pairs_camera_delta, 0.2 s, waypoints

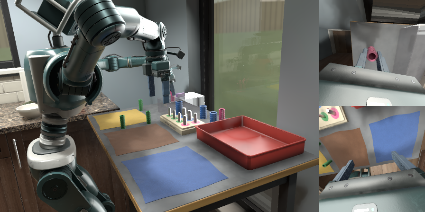R -2 -34 859, 6 96 27, 40 22 -89, 110. L 81 -79 1522, 27 91 31, 23 25 -94, 27. Base. Camera 406, -6 -96 -27

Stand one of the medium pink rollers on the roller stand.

R: position x=+0 y=+0 z=+0 | L: position x=-3 y=-39 z=-11 grip=-3 | base forward=+0 left=+0 turn_left=+0.0
